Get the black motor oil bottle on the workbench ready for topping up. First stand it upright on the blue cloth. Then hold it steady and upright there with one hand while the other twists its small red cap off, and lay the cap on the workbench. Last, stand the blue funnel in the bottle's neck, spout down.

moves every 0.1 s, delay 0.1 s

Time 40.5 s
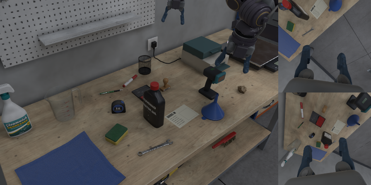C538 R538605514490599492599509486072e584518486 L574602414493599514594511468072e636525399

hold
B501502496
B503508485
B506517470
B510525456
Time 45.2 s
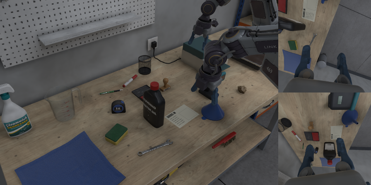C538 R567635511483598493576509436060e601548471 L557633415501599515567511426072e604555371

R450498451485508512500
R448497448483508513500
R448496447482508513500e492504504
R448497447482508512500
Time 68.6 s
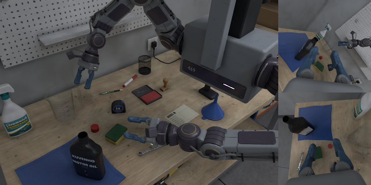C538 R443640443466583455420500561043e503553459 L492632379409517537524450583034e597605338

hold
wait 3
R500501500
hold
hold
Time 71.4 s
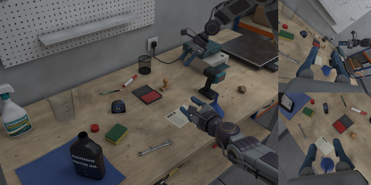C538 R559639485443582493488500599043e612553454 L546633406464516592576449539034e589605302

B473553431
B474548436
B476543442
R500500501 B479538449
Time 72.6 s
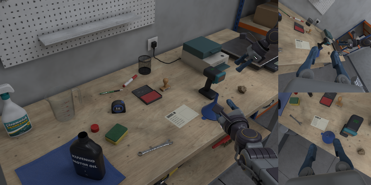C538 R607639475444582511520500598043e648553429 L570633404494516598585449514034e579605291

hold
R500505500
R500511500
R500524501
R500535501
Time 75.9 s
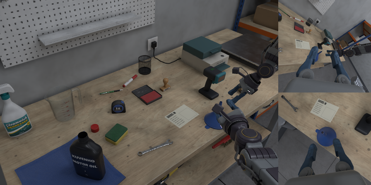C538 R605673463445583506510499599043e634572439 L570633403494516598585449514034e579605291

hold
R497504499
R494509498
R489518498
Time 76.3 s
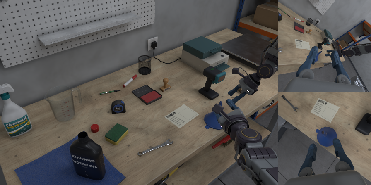C538 R604675462445583506510500599043e633573439 L570633403494516598585449514034e579605291

R484524498
R481529499
R481529500
R485524500500500500500
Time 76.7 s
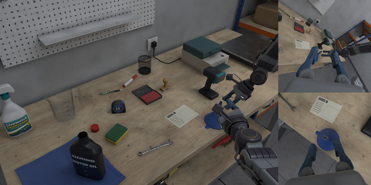C538 R598684462445583506510500599043e629581440 L570633403494516598585449514034e579605291

R489516501
R494508501
hold
R500501500
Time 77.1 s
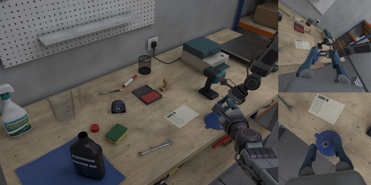C538 R595688462445583506510500599043e628585440 L570633403494516598585449514034e579605291

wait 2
R500500500500500500460
R500500500500500500460
R500500500500500500460
R500500500500500500463
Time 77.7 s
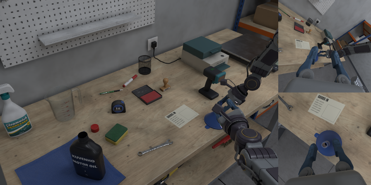C538 R595688462445583506510500599033e628586440 L570633403494516598585449514034e579605291

hold
hold
hold
hold
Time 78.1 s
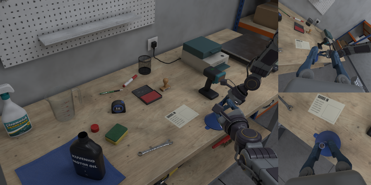C538 R595688462445583506510500599016e628586440 L570633403494516598585449514034e579605291

hold
hold
hold
hold
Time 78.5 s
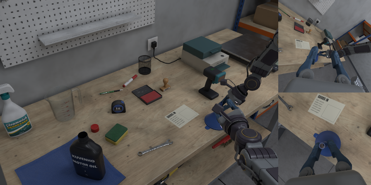C538 R595688462445583506510500599015e628586440 L570633403494516598585449514034e579605291

R500495500
R500488500
R498476499
R495464497499500500500e506471486
R490454493495502503500e511464485
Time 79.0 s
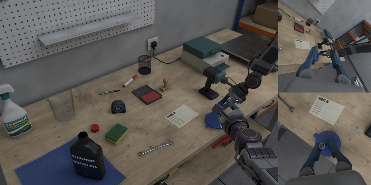C538 R595683462445583506510500599015e629579438 L570633403494516598585449514034e579605291

R484448488489506507500
R479450484477511512500
R476455482467515516500
R474461480459517518500
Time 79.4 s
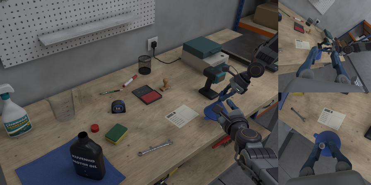C538 R589666458438578497518518597015e636569438 L570633403494516598585449514034e579605291

R473464479455516517500
R473466479453514515500
R474466480452512513500
R474466480452509511500
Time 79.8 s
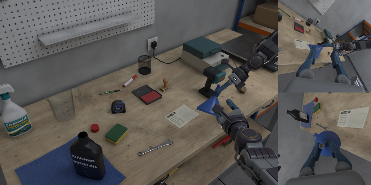C538 R580654450422557475527567569015e645571451 L570633403494516598585449514034e579605291

R475467480454506509500
R477469482461503506500
R480473485469501504500
R485480489479500502500
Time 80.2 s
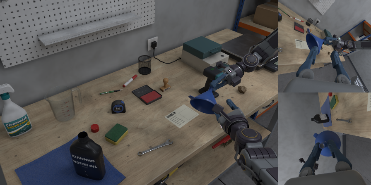C538 R571642443415532457523594524015e648578458 L570633403494516598585449514034e579605291

R490486492487500502500
R495493496493500501500
hold
R499499500
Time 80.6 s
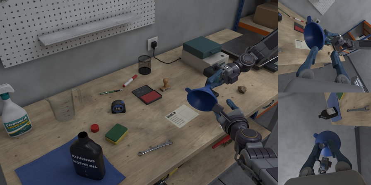C538 R568638441415523453521597509015e648580459 L570633403494516598585449514034e579605291

hold
hold
L499501505
L499502512
L498504522500499500500
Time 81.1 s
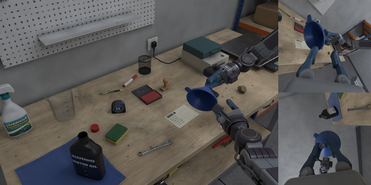C538 R568638440415523453521597509015e648580459 L570633404494516598585449514034e579605293

L498505531
L497506535
L498506535
L498505528
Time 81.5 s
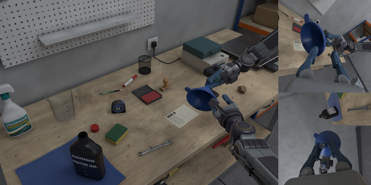C538 R568638441415523453521597509015e648580459 L569634415493516598585449514034e578607304

L499504521
hold
L500501505
L500500501
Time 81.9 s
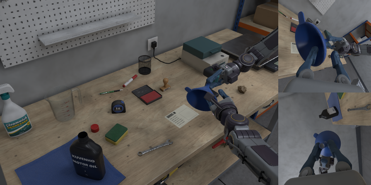C538 R568638441415523453521597509015e648580459 L569636422493516598585449514034e578608310

L500500500501499499466
hold
L500500500500500500500
hold
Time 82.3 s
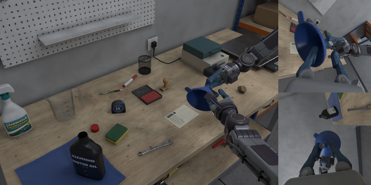C538 R568638441415523453521597509015e648580459 L569636422493516598584448515033e578609310

hold
L500500500500500500500
hold
hold
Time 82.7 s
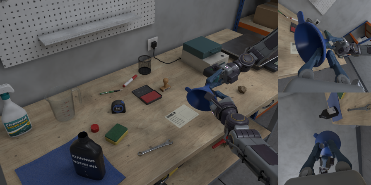C538 R568638441415523452521597509015e648580459 L569636422493516598585449515004e578609310

hold
hold
hold
hold
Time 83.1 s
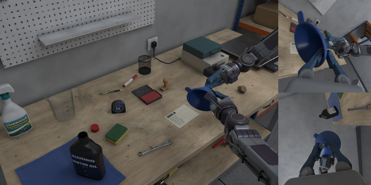C538 R568638441415523452521597509015e648580459 L569636422493516598584449515003e578609310

R500500500500500500539
hold
hold
hold
